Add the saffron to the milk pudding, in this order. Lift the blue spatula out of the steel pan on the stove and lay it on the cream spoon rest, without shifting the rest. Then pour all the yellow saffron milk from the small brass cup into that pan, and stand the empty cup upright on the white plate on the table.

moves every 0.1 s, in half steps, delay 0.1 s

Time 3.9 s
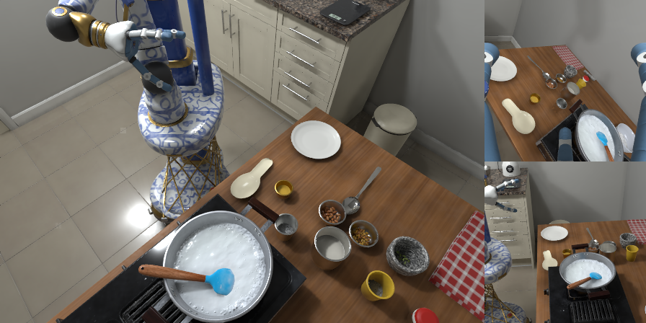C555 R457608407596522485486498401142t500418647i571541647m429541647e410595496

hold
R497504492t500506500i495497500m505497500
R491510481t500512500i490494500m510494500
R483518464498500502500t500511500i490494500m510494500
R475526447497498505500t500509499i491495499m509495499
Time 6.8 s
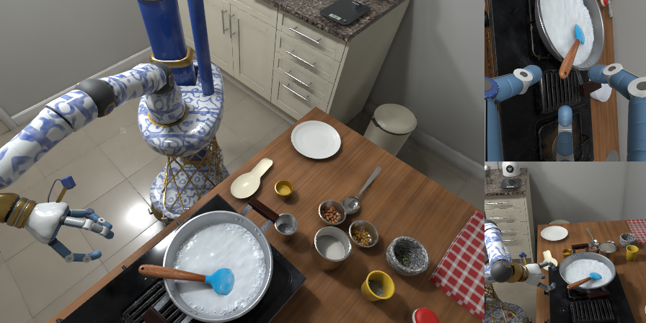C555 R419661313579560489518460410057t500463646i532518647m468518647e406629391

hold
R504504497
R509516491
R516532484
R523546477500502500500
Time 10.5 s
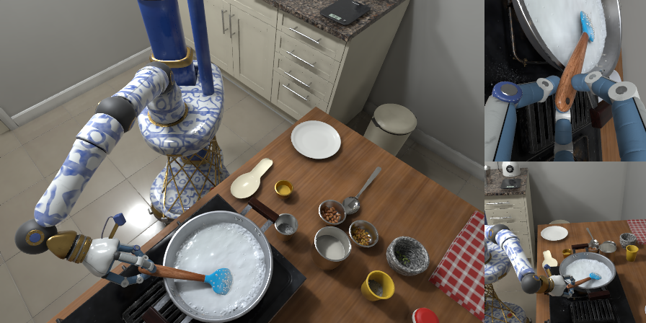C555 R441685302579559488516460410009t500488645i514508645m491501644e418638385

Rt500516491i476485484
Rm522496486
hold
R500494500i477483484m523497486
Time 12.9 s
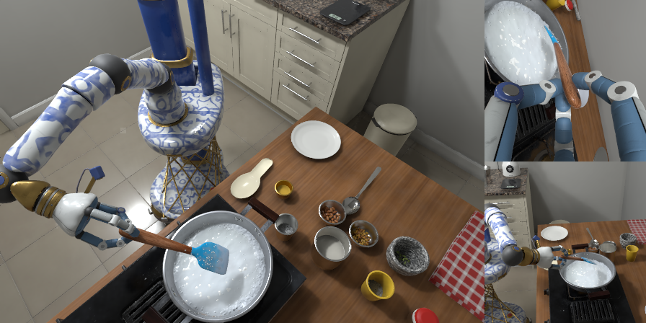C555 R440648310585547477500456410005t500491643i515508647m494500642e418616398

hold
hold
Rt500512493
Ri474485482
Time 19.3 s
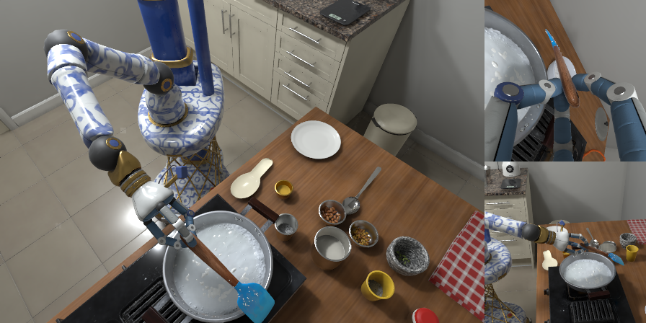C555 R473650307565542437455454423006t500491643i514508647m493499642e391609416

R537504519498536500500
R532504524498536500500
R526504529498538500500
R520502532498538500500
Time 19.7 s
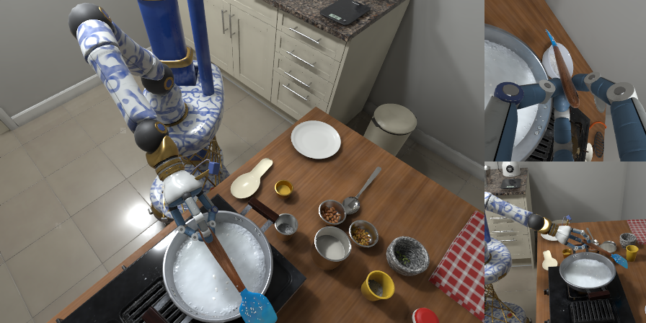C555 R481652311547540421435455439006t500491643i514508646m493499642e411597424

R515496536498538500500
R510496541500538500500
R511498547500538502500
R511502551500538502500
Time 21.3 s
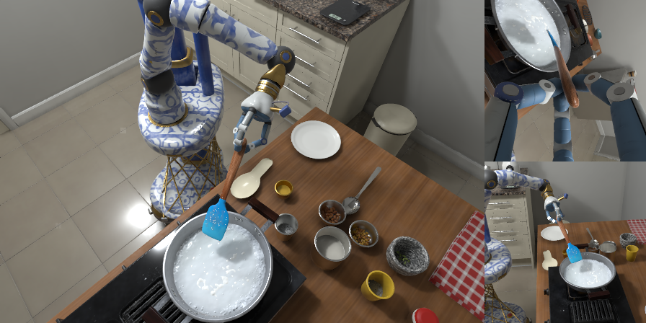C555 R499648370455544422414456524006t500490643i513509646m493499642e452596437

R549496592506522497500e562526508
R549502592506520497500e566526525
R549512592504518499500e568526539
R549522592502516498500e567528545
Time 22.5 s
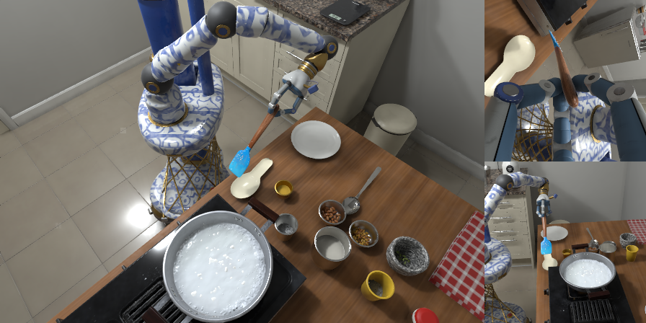C555 R523673421436551443423457548006t500490643i513509646m493498642e487616454

R500564500
R500542498t500514492
R500524500
R498508500
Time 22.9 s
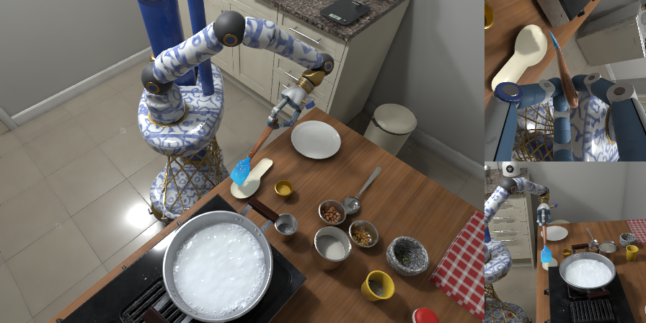C555 R524688421435551444424457548006t500490643i513509646m493498642e491621453

hold
hold
hold
hold
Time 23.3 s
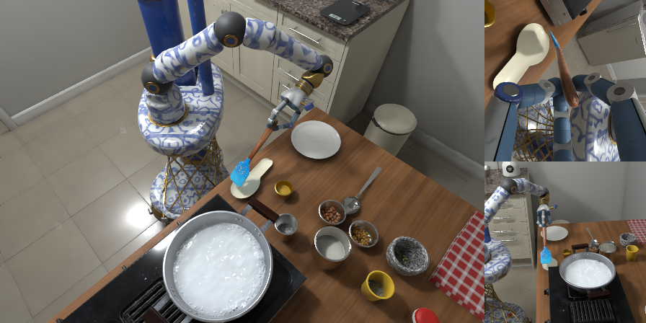C555 R523689421436552444423457548006t500490643i512509646m493498642e491621453

hold
hold
hold
hold
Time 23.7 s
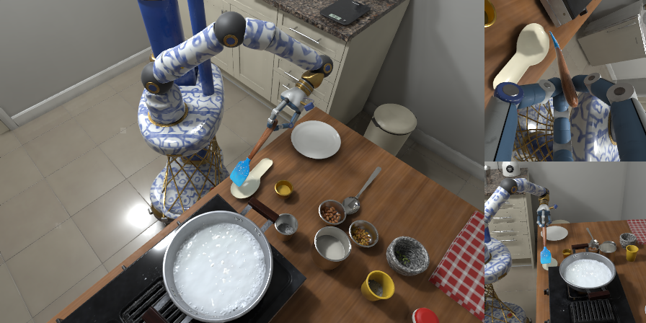C555 R523689421436552444423457548006t500490643i513509646m493498642e491621453

hold
hold
hold
hold
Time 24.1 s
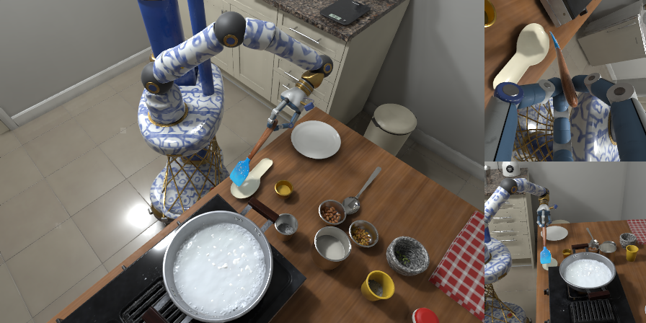C555 R523689421436552444423457548006t500490643i512509646m493498642e491621453

hold
hold
hold
hold
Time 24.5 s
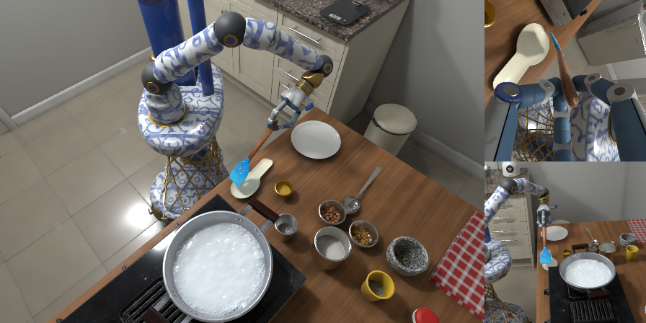C555 R523689421436552444423457548006t500490643i512509646m493498642e491621453

hold
hold
hold
hold
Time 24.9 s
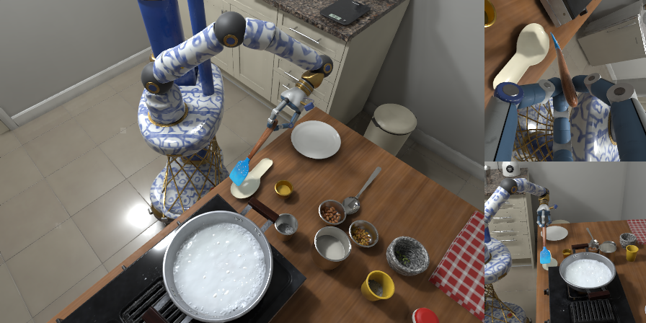C555 R523689421436552444423457548006t500490643i512509646m493498642e491621453

hold
hold
hold
hold
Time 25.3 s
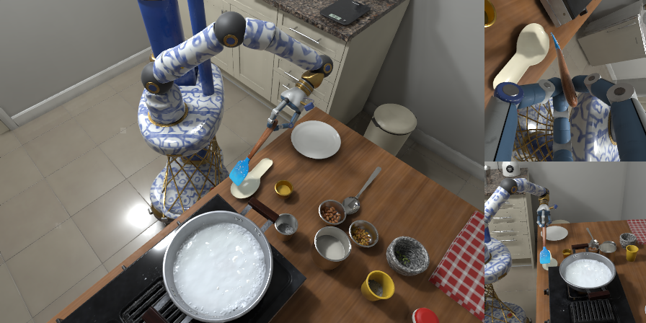C555 R523689421436552444423457548006t500490643i512509646m493498642e491621453

hold
hold
hold
hold
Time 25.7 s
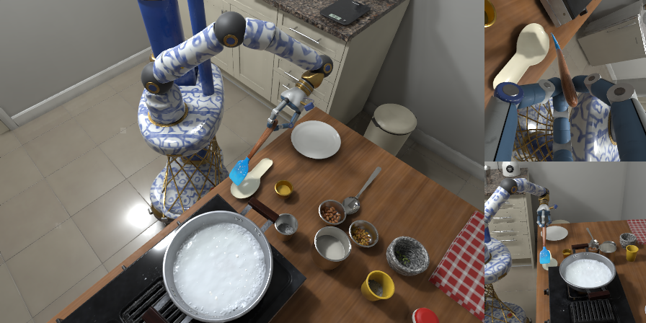C555 R523689421436552444423457548006t500490643i512509646m493498642e491621453

hold
hold
hold
hold
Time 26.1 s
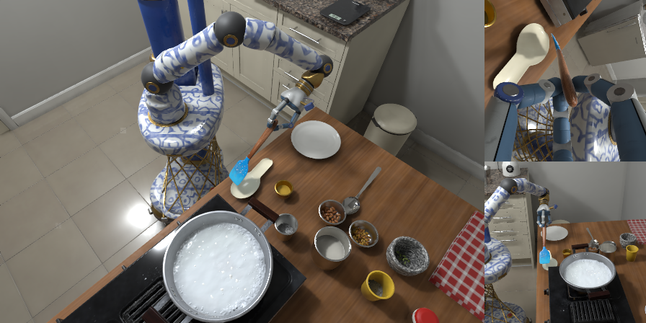C555 R523689421436552444423457548006t500490643i512509646m493498642e491621453

hold
hold
hold
hold
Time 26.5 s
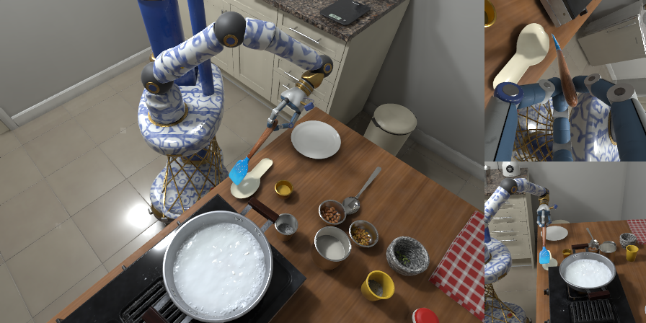C555 R523689421436552444423457548006t500490643i512509646m493498642e491621453

hold
hold
hold
hold
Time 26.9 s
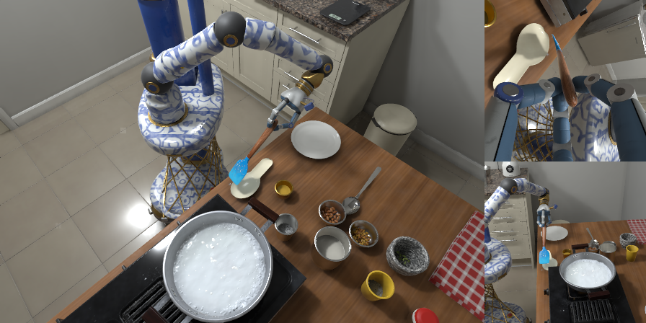C555 R523689421436552444423457548006t500490644i512509646m493498642e491621453

R498506500501498504500
R496514501501492506500
R494520501503484510500
R494522501508480511500
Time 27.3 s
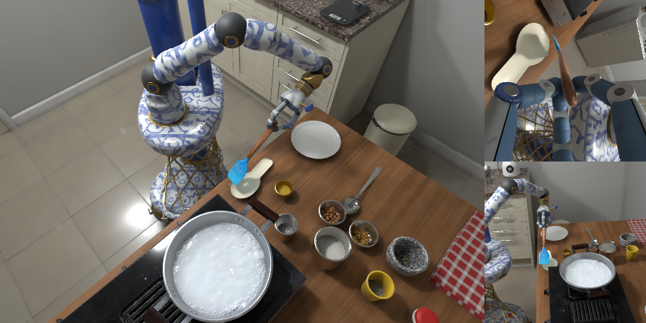C555 R523691421436551442423455546006t500490644i512509646m493498642e492622453

R494524501508478513500
R494526501508476513500
R496524503506480511500
R498520500505486507500
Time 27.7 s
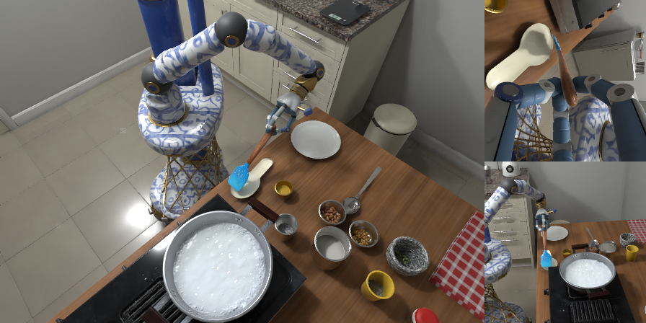C555 R522696421442548435422445530006t500490644i511509646m493498642e492622453

R498520500
R498518500i479482483
R500512500500500500500
R500504500
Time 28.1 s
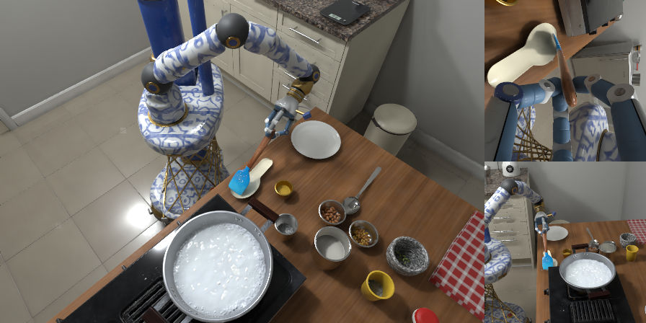C555 R522701421444548432422442524006t500490644i511509646m493498642e493623453

hold
hold
R505510505t500512493i482484486m517497489
R510524511t500508496i487487491m512500494
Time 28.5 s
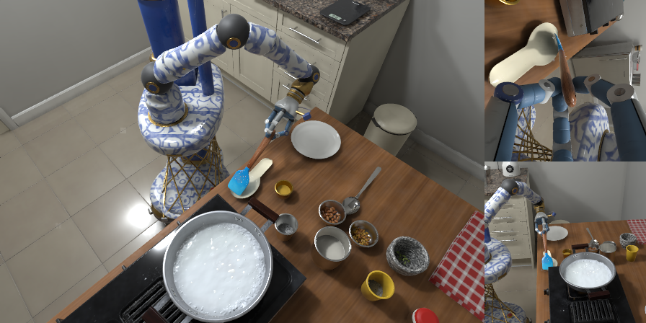C555 R522701421444547432422442524006t500490644i511509645m493498642e493623453

R514538516t500505497i491489493m509502496
R515546520498502498500t500503498i493490495m506503498
R515552520t500502499i495491496m504504499
R513556518499502496500t500501500i496493497m503505500
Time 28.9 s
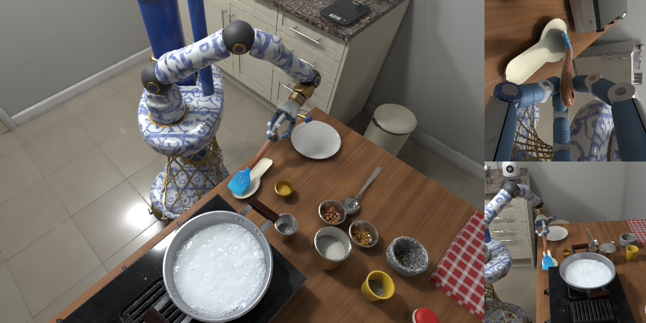C555 R525709425444547432422442525008t500488644i513509646m493498642e497630455

R510558515i496494498m502505501e518538514
R510556513503500494500t500501500i497495499
R507554509509502489500i498496499m502505500
R505550507514502486500i498497499
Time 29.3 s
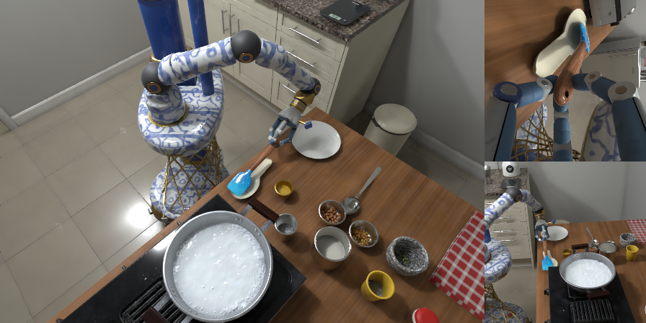C555 R528721428444548433421444526011t500486646i515507646m491500644e502639457

R503540504512500486500i498498499m502502499
R500528502511500488500t500503498i498499499m502500499
R500522500509500491500t500501500i499499500m501499500
R500518500507500493500t500499500i499499500m500499500
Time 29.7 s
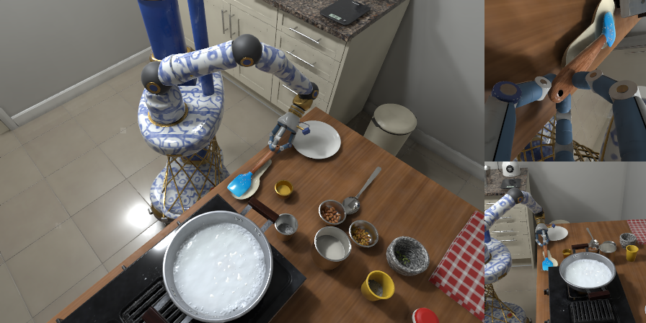C555 R528731430448558437417449522015t500484647i517508646m490503645e502640455

R500510500505504491500i499499500
R500502500504506485500t500499499i500500499m499500499
R498498498504508483500t500499499i501501499m499501499
R498498498504508483500t500496499i504503499m494504499
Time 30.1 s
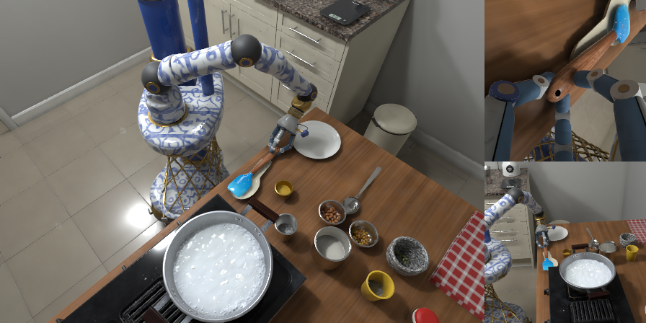C555 R529734430451564441414455522019t500481648i518508647m488503646e501639453

R500498500502506486500t500490499i510507500m487510500
R500498500502506488500t500489499i511508501m488510501
Rt500490499i505504500m492507501
Ri499500500m497503501
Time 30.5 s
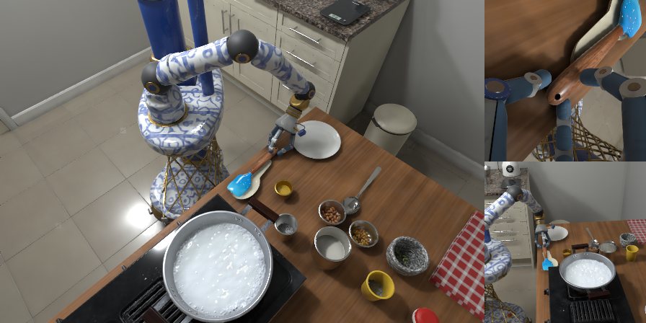C555 R528733430456570444410464526039t500473646i526514646m478511645e499634451

hold
Rt500496501
Rt500497502
hold
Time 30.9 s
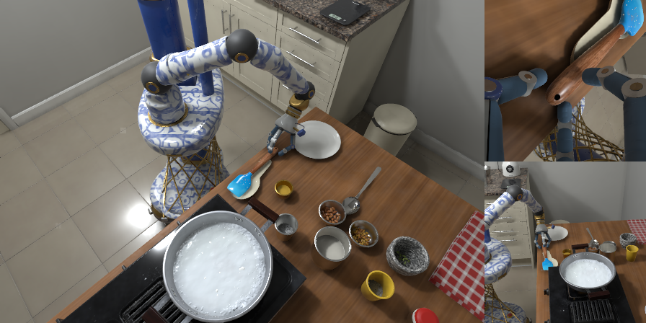C555 R528733430456571445410465526043t500469645i526514646m475514646e499634451

Rt500497502
Rt500497502
hold
Rt500498502
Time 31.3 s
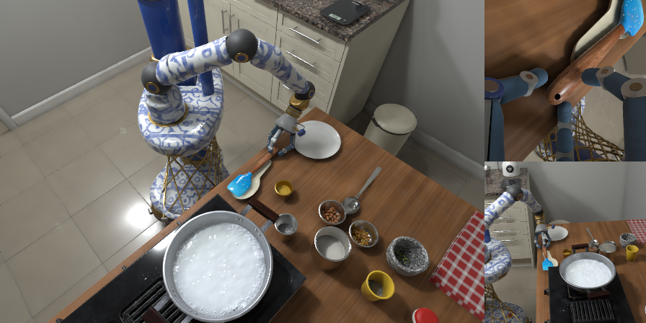C555 R529733430456571445410465526043t500470646i525514646m475514646e499634451

hold
hold
hold
hold
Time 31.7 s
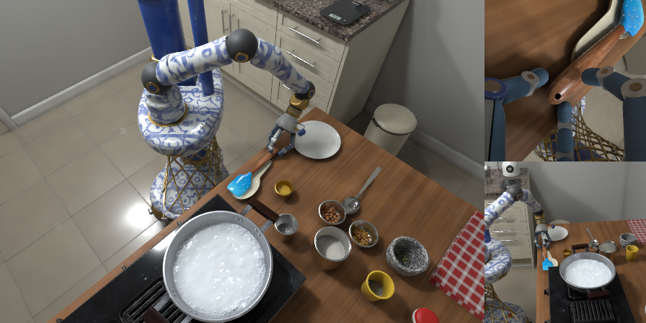C555 R529733430456571445410465526042t500471647i525514646m475514646e499633451

hold
hold
hold
hold
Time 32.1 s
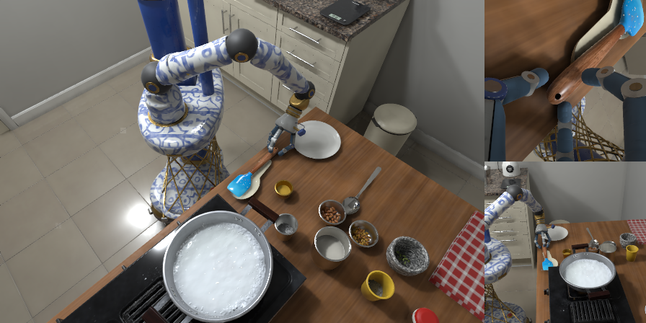C555 R529733430456571445410465526042t500471647i525514646m475514646e499633451

Rt500498501
hold
hold
hold
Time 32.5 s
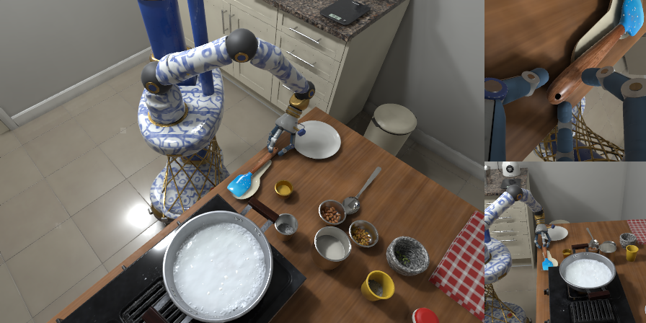C555 R529733430456571445410465526042t500471647i525514646m475514646e499633451

hold
hold
hold
hold
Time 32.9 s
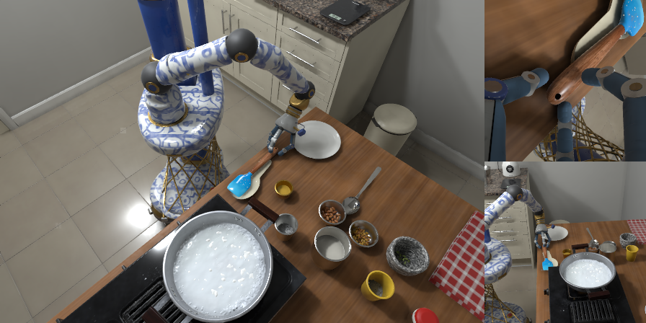C555 R529733430456571445410465526042t500471647i525514646m475514646e499633451

Rt500498500
hold
hold
hold
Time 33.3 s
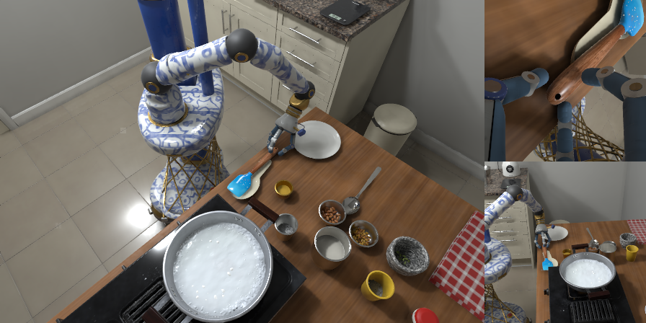C555 R529733430456571445410465526042t500471647i525514646m475514646e499633451

hold
hold
hold
hold
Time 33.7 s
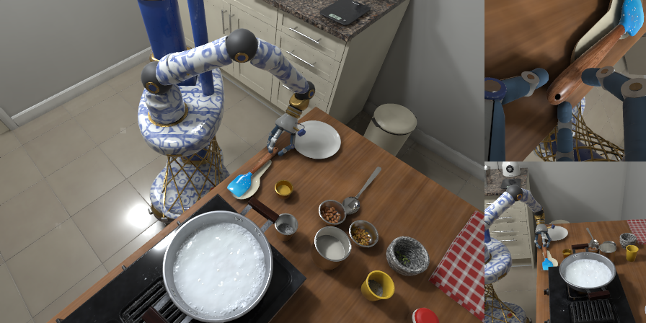C555 R529733430456571445410465526042t500471646i525514646m475514646e499634451

hold
hold
Rt500499501
hold
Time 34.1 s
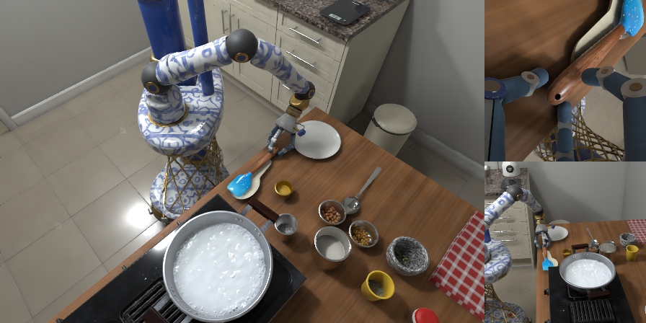C555 R529733430456571445410465526042t500471646i525514646m475514646e499634451

hold
hold
hold
hold
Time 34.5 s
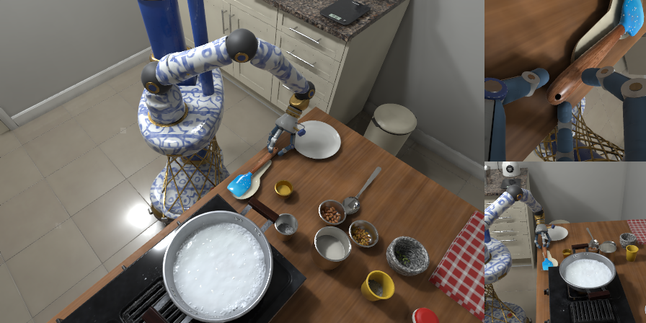C555 R529733430456571445410465526042t500471647i525514646m475514646e499634451

hold
hold
R503492506t500495500i503502500m498502500
R510478511t500488500i507505500m493505500
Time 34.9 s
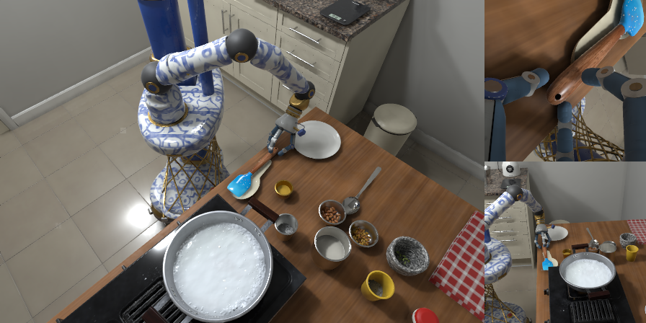C555 R529733430456571445410465526042t500471647i525514646m475514646e499634451

R516460514t500485499i512507500m488507500
R518448512502500498500t500485499i515509500m485509500
R508442487509496493500t500489500i513507500m487507500
R498444456516492486500m492505500
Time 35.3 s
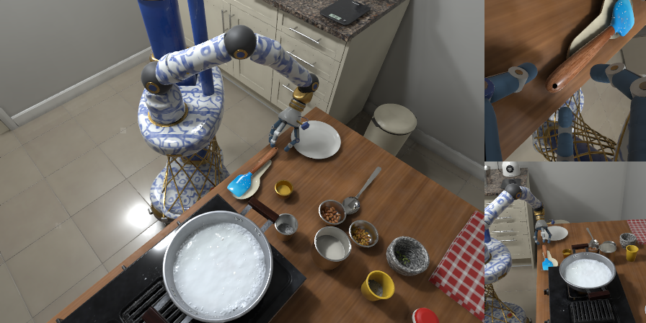C555 R532725432457572445410465526069t500455646i536521646m464521647e497630452

R492452445522490481500
R490462445524488481500e432430459
R490470443525488478500e432440461
R492476439525488478500
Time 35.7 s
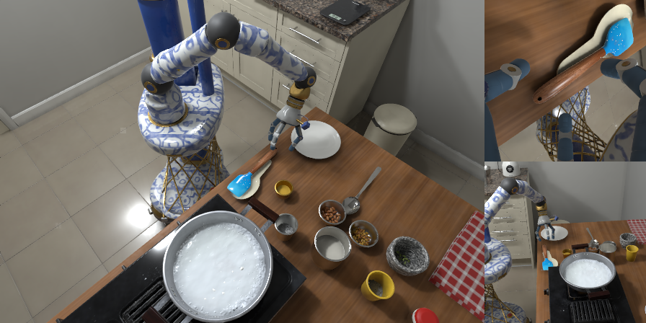C555 R531715422470584454404474514085t500449647i544525646m456525647e484615444

R493484436525488478500
R495490436525488478500
R497496434525488478500
R497500434523488479500
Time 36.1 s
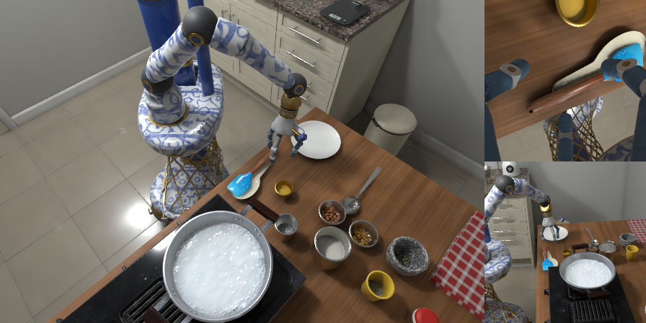C555 R530712409488594469401488501085t500449647i544525646m456525647e471607433

R499504434523488477500
R499508436525490478500e449516424
R499510436522490481500e450532414
R502510439516492484500e454540417
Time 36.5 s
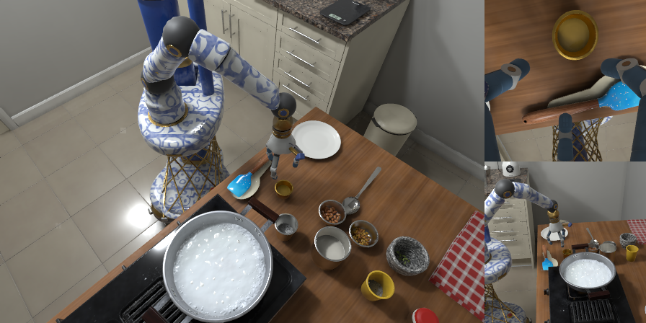C555 R530713395506599487400504491085t500449647i544525646m456525647e460608420

R502508453509496491500e469536440
R499508466e487524467
R500504484e496510488
R501500496
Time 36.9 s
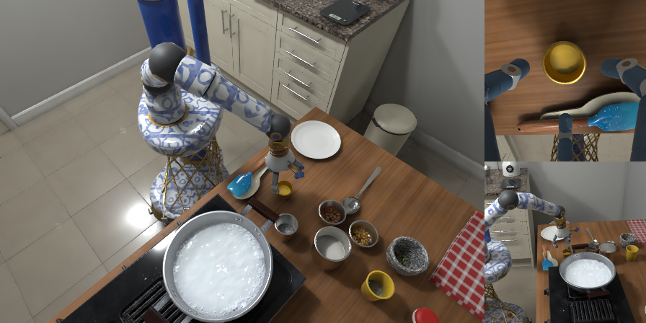C555 R531715385513599495401512488085t500449647i544525646m456525647e453615406

hold
hold
hold
hold
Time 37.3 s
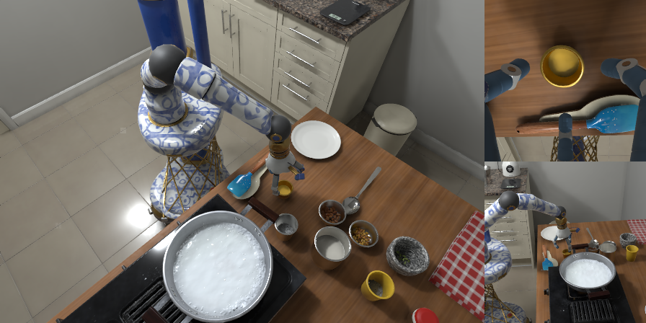C555 R531715384513599495401512488085t500449647i544525646m456525647e453616406

hold
hold
hold
hold
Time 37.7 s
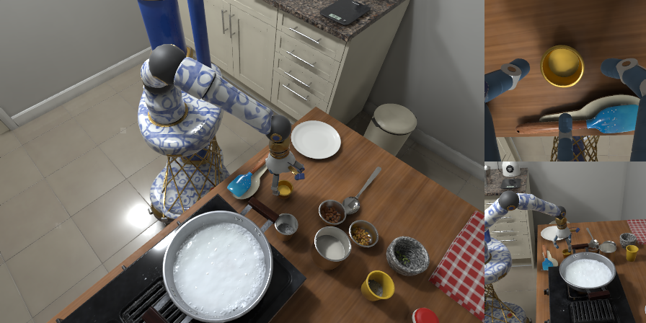C555 R531715384513599495401512488085t500449647i544525646m456525647e453616406

hold
hold
hold
hold
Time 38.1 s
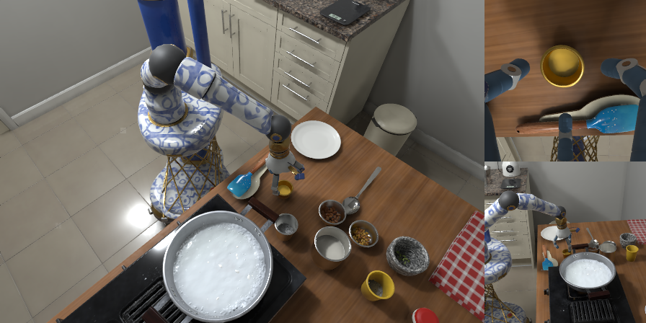C555 R531715384513599495401512488085t500449647i544525646m456525647e454616406

hold
hold
hold
hold
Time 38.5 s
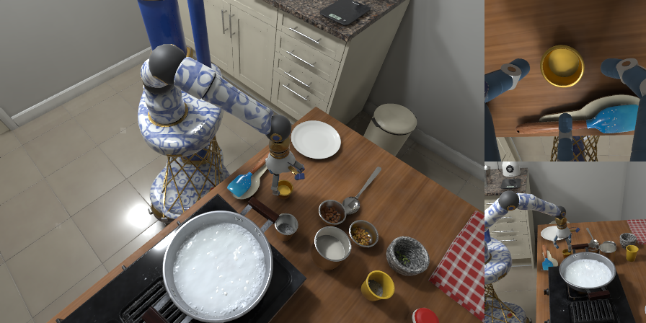C555 R531715384513599495401512488085t500449647i544525646m456525647e454616406

hold
hold
hold
hold
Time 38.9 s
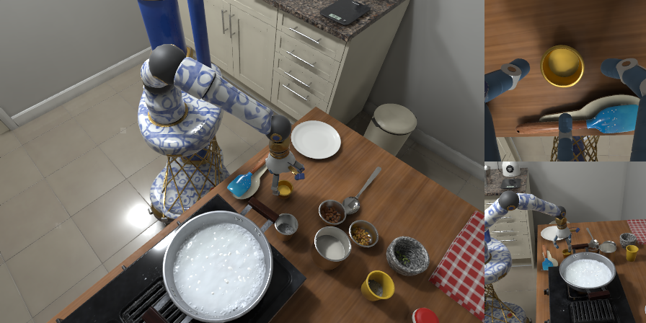C555 R531715384513599495401512488085t500449647i544525646m456525647e454616406

hold
hold
hold
hold
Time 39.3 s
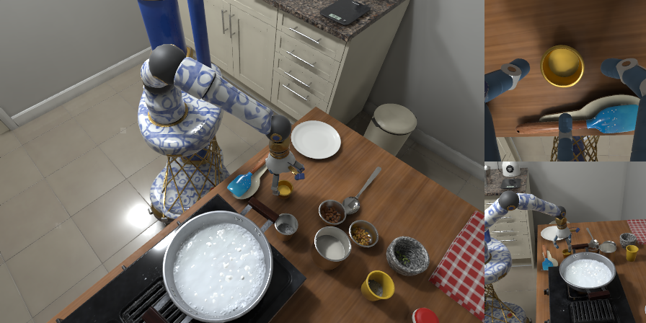C555 R531715384513599495401512488085t500449647i544525646m456525647e454616406

hold
hold
hold
hold
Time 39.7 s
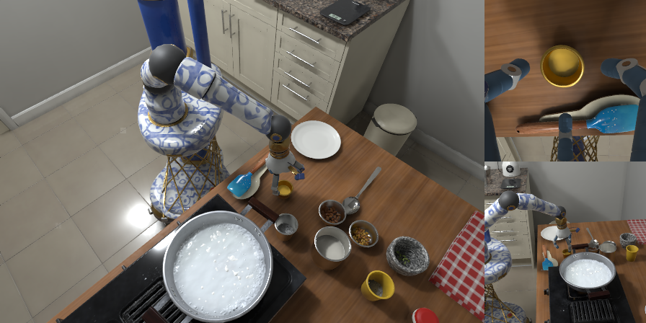C555 R531715384513599495401512488085t500449647i544525646m456525647e454616406

hold
hold
hold
hold
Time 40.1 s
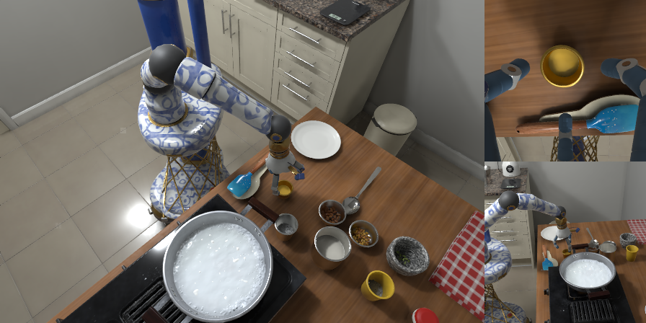C555 R531715384513599495401512488085t500449647i544525646m456525647e454616406

hold
hold
hold
hold
